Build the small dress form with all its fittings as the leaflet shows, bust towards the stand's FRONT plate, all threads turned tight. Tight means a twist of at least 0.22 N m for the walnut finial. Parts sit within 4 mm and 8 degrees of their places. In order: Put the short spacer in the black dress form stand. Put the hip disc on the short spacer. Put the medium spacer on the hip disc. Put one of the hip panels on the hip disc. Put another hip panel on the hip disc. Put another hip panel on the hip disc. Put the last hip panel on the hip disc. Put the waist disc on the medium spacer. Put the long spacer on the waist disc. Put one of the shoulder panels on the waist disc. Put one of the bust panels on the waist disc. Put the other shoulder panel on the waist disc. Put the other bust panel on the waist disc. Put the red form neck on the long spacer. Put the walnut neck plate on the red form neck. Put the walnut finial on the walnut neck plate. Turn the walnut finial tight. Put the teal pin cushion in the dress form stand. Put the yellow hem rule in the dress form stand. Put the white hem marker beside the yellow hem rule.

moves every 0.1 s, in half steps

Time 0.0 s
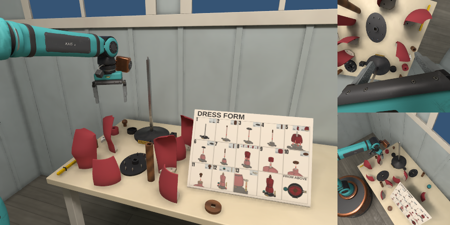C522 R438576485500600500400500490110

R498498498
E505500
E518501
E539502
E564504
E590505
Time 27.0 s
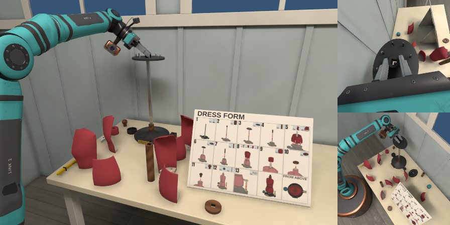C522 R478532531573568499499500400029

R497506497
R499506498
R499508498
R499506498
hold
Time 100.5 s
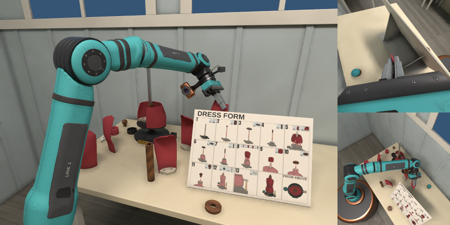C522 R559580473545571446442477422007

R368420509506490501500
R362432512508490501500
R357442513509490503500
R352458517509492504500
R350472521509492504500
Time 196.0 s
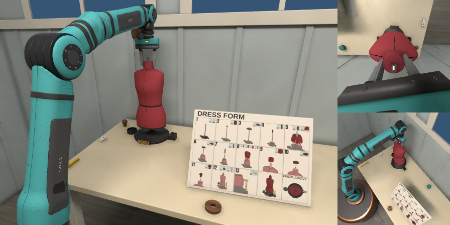C522 R476545531500600500400500508051

R498496498500500500516
hold
hold
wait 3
R498474496
R498450496
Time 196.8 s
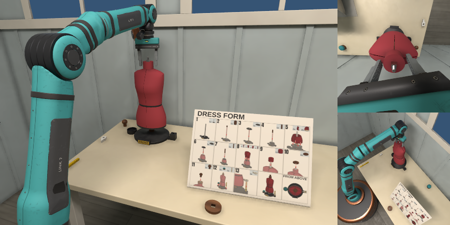C522 R476545531500600499400500508067

R499438490
R502444480
R507470451500502502500
R515492418500502504500
R523514385
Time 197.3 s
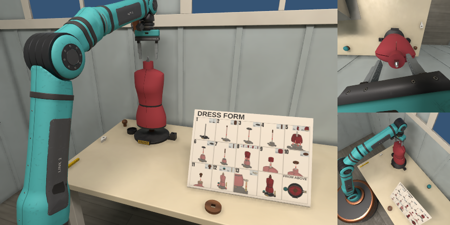C522 R478536525499600499400499508067

R532528365500502502500
R539544358500504500500
R544554360
R548564365498506498500
R552572372498504496500
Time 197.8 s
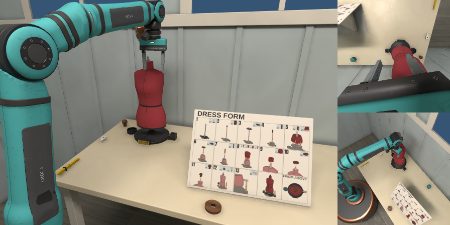C522 R486545497497600500401497510067

R554580377497506494500
R554584379497506494500
R555586382497506494500
R556588384497506496500
R558590386499506496500
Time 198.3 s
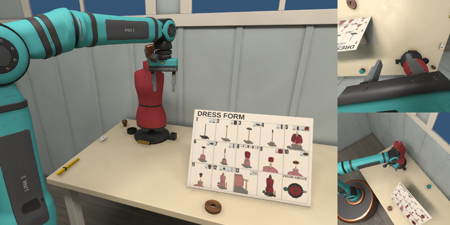C522 R498563472500600498401500515067

R556592387500506498500
R557592386501506498500
R554592387502508500500
R553592385502508499500
R552592384502508500500
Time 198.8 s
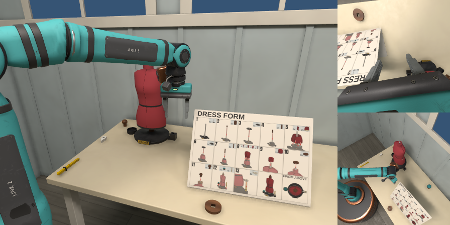C522 R509583449500600499402500520067

R554594387502510500500
R554594389502510500514
R556594389500512500500
R558596389498512500500
R558596391498512500500
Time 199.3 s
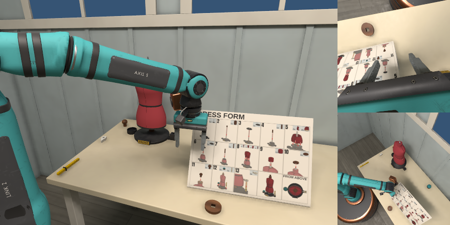C522 R521604426499600501404499527081

R560598394498512500500
R558594398499512498500
R556588403499510498500
R548576417499510496500
R542562429497508497500
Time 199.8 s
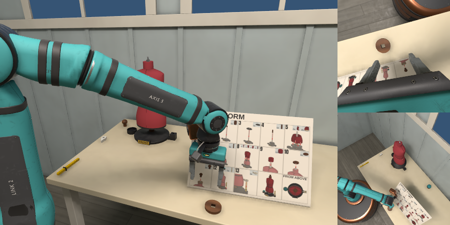C522 R532623405499600501406499535081

R531546449497506497500
R521532465
R513518479499502498500
R505510487
hold
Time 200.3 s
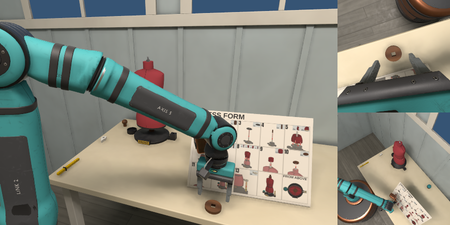C522 R537631398500600500407500538081

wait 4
R500498500
hold
hold
hold
R499516498500498500500
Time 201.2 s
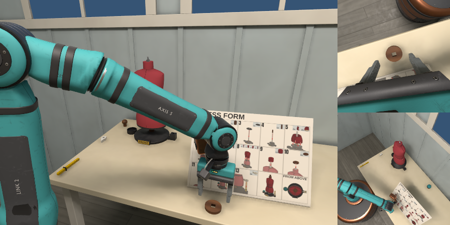C522 R537631397500600500407500538081

R500534500500496500500
R500550500
R499552498502496499500
R499542498
R497530497
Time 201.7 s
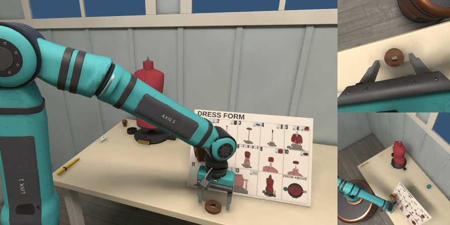C522 R538640398500600500406500535081

R497516499500500500500
hold
hold
R499498498500500500465
hold
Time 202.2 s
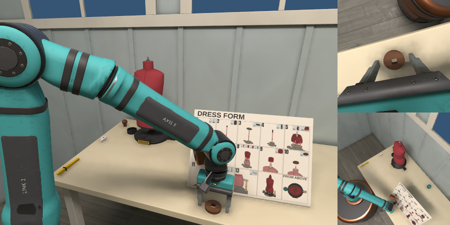C522 R537642398500600500406500535081

hold
hold
hold
hold
R498482501
R497464503
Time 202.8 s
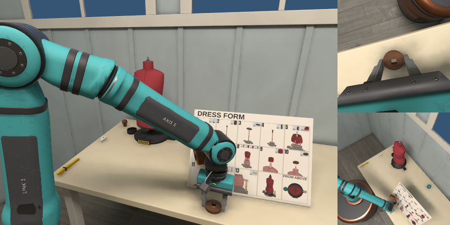C522 R538641398500600500406500535054

R488442520
R478428537
R467410558
R459392572
R455382581
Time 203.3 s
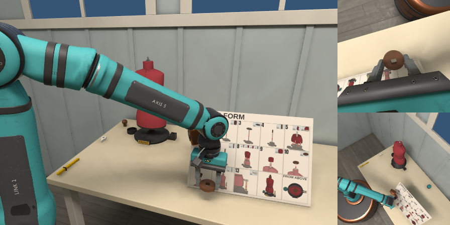C522 R532624408500600499406501535054

R453378586
R454380590
R453380592
R455384596
R454388599
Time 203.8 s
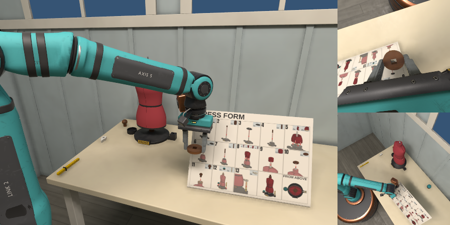C522 R523600427501600499406501535054

R455390602
R457394606
R459398612
R462400615
R463402616
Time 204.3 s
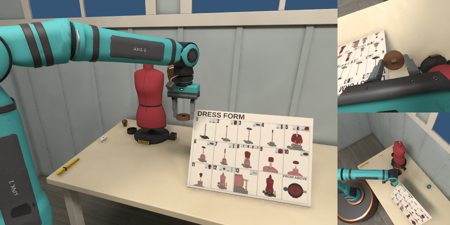C522 R514578450501600499406501535054

R463400617
R463400615
R463402616
R463402617
R461404617
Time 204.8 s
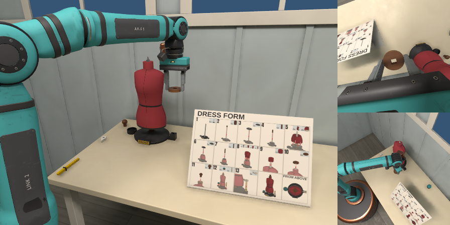C522 R507558474500600499406501535054

R459406618
R456410621
R453416624
R451420625
R447426626
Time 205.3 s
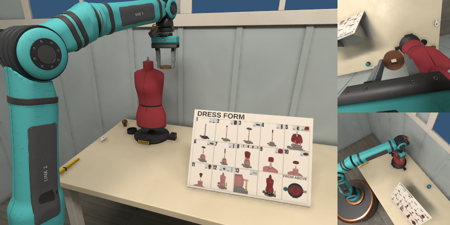C522 R498540500500600499406501535054

R445432627
R445440623
R447448617
R452458601
R460468583
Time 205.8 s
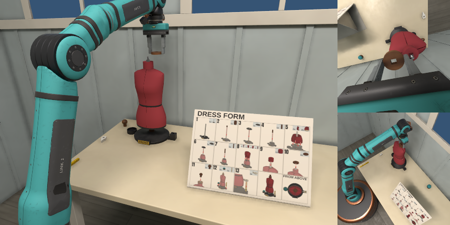C522 R487529524500600500406500535054

R472486554
R486500529
R494510511
hold
R497504499
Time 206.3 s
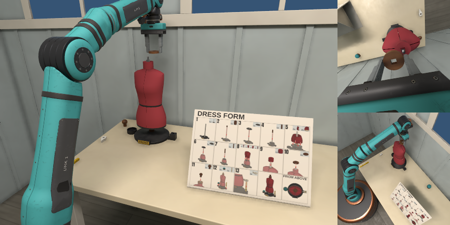C522 R484529530500600500406500535054

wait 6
R499496496
hold
hold
R484498498
R470502501
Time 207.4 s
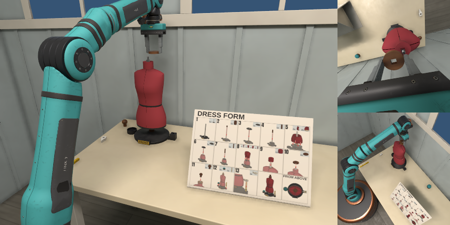C522 R484529530500600500406500535054

R456506502
R452510504498500501500
R462518502
R477524501
R491524500
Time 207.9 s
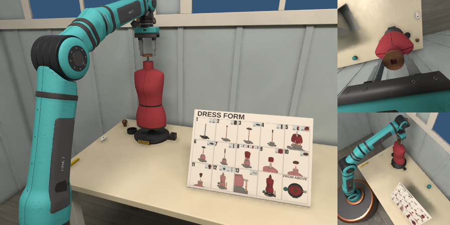C522 R476533531500600499406500535054

R497518497
R496510497
hold
hold
R499498498
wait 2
R498500496
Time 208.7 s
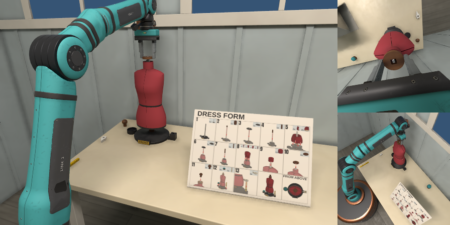C522 R476536531499600499406500535054

R498504496
R499508498
R497510499
R497510499
R497510497
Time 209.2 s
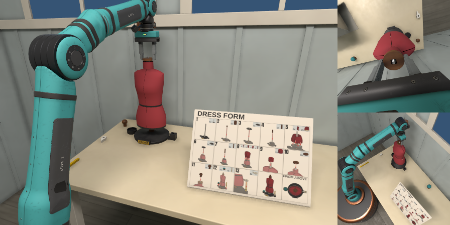C522 R476538531499600499406500535054

R498506496
hold
R499500498
hold
hold
R498498496502500499516
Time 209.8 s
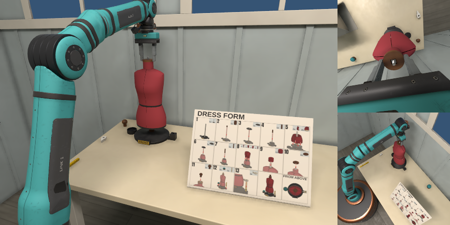C522 R476539531499600499406500535054

hold
hold
R497496499500500500500
hold
hold
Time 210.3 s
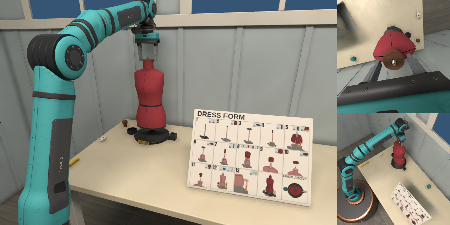C522 R476539531500600499406500535070

hold
hold
R498476496
R497456499
R492446508501496497500
R483456522502490495500
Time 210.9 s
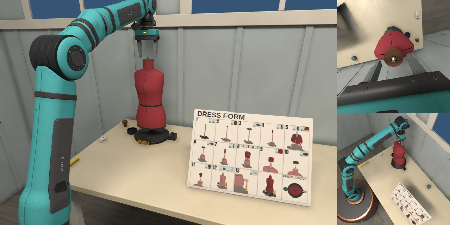C522 R476534531500600499406500535070

R469474550504476490500
R453494576505464485500
R435524592506452484500
R425552594506448485500
R425582579506448490500
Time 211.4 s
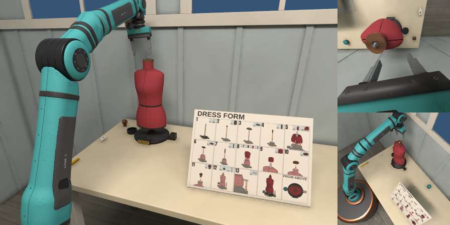C522 R467535546509600504401508510070

R428604561504452494500
R433618542504456501500
R435628532501460502500
R440632523499462504500
R441636520497464503488
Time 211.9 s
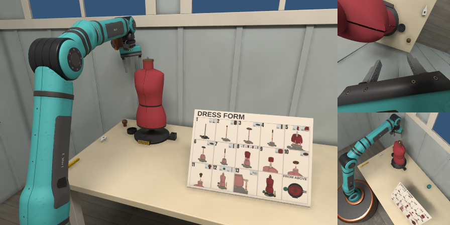C522 R453559557508599508403510478070

R444638517494466504500
R446638514493468505500
R448640513491470504500
R452640512493472505500
R454638513493476505500
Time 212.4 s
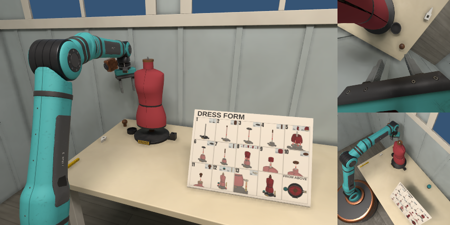C522 R442589560504600504410506456058

R456636512494478506500
R458632512494482506500
R464622509497484505500
R472604506498488503500
R480588506499492502500
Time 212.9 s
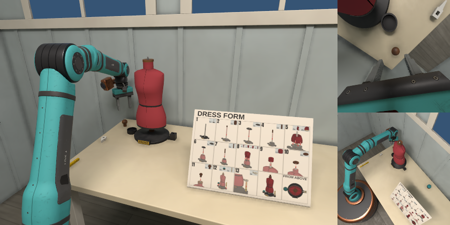C522 R434617563501600500417501444058

R486564503499494502500
R492542502
R496524499
R498510499
hold
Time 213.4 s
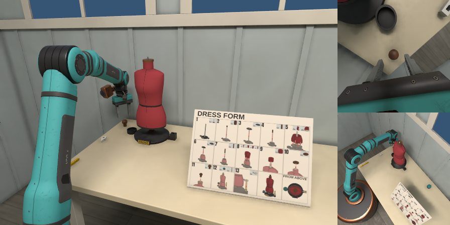C522 R432627564500600500419500442058

hold
R500498497
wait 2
R498514499
R497532500
R497550500
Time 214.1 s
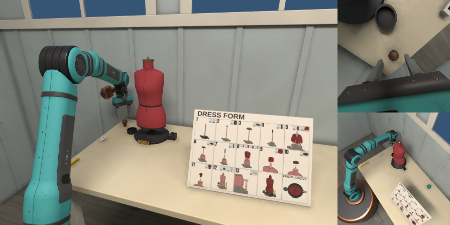C522 R432629564500600500419500442058

R498552499
R500542497
R500530497
hold
R498506499
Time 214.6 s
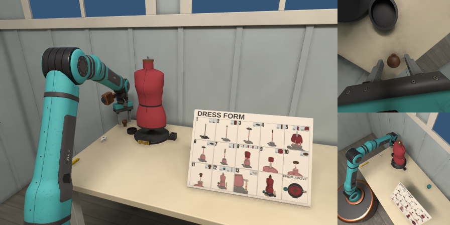C522 R432638564500600500419500442058

hold
R498498499500500500465
hold
hold
hold
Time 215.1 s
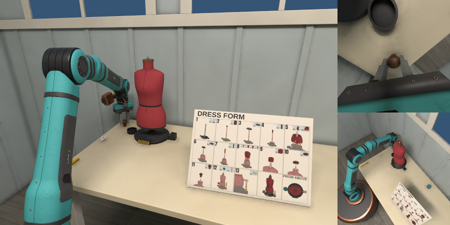C522 R432638564500600500419500442032

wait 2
R500478497
R500454497
R503418492501500498500
R507392490
R510368485
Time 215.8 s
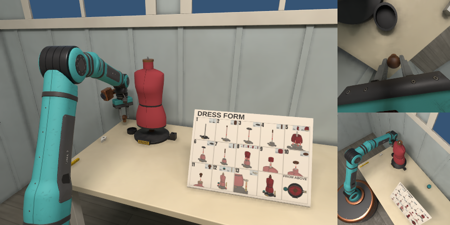C522 R433628563500600500419500442032

R514356480
R516352477
R519350477501498498500
R522352474
R526352472
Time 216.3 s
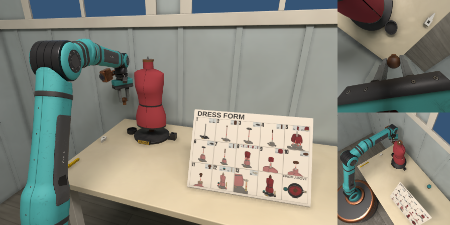C522 R436598559501600501419501441032

R531354468
R534354468500498500500
R536356469
R536356469
R540358468500498500500
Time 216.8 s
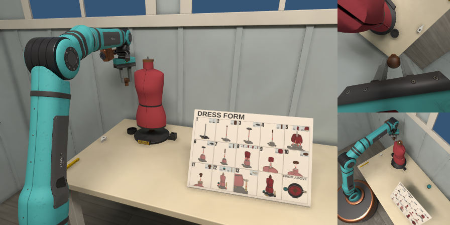C522 R443568553501600501420501440032

R545358466
R550362463
R560368459498498499500
R570378451
R582390443498496499500
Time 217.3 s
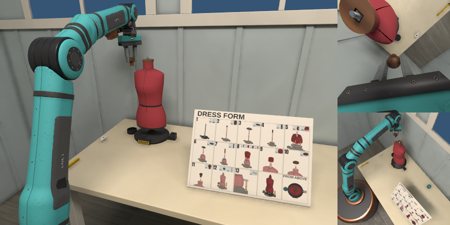C522 R455540546500600501421501439032

R586408439
R586424439499496502500
R576444447497496500500
R565460455497496500500
R541482469
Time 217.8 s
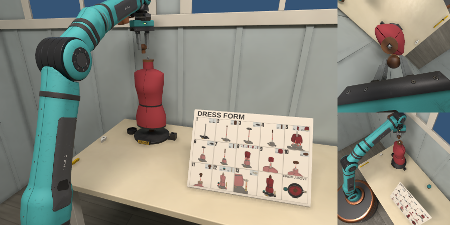C522 R472525534499600500422500437032

R521500481
R505508491
R500508497
hold
hold
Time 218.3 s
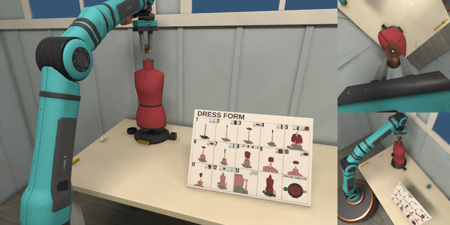C522 R475526532500600500423500437032

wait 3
R498498496
R501502493
R503504493
R505506491
R505506494
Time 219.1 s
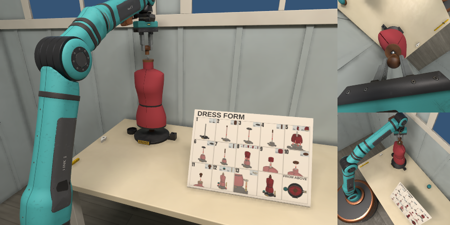C522 R476527532500600500423500437032

R503508493
R502508494
R501510496
R500510497
R500510497
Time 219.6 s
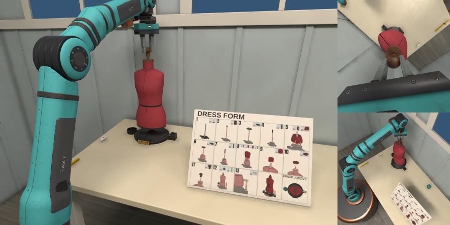C522 R476529531500600500423500437032

R498510496
R498510496
R498508499
R498504499
R500496497
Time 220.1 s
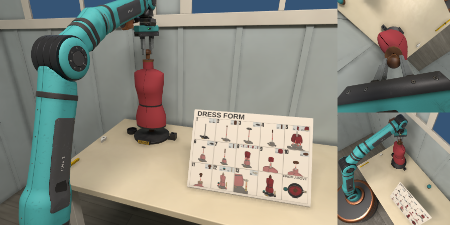C522 R476531531500600500423500437032

hold
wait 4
R500496497501544498500
R500496497501590498500
R500496497501628498500
R499496497501638498500
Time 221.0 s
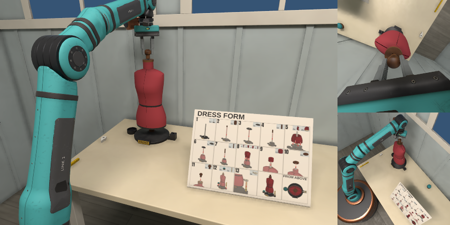C522 R476531531500600500402500480032

R501498496501640498500
R500498496500640498500
R500498496500640498500
R499498496499640498500
R500498496499640498500
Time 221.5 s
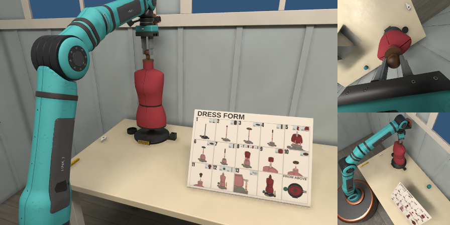C522 R476531531500600500432499573032

R499498496499640499500
R500498497498640499500
R499498497498640499500
R498498498498640500500
R498498496498638500500
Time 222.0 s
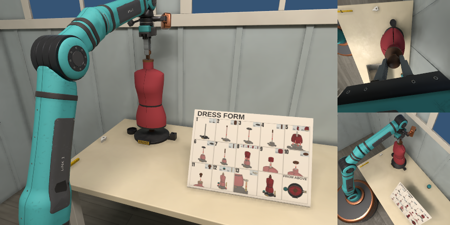C522 R476531531500600500526500596032

R499498496498638500500
R498498496498638501500
R499498498497640499500
R499498499497632500500
R499498497497596501500
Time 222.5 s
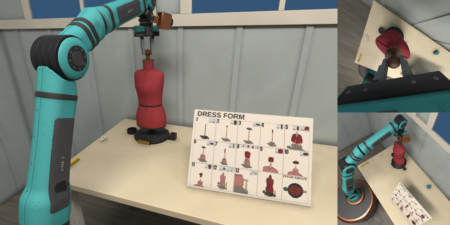C522 R476531531500600500595500531032

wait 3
R498496498500500502500
hold
hold
R498496498500500500500
hold
hold
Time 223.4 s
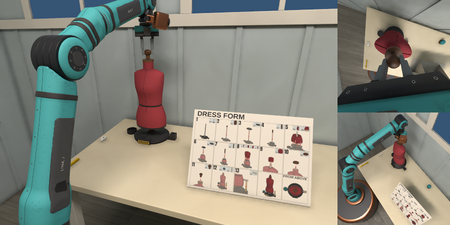C522 R476531531500600500599500517032

hold
R498496498500498500510
R498496498500498500509
hold
hold
R496498497500482502500
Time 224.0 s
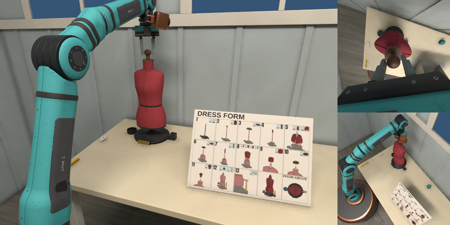C522 R476531531500600500598500517041

R498498498500442502500
R498498498500402502500
R499498497502374501500
R499498497502366501500
R500496497503364500500
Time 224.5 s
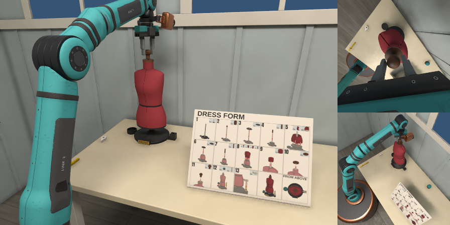C522 R476531531499600499568501573041

R499496499501364499500
R499496498502364499500
R497498497502364499500
R497498496502364500500
R498498498502364500500
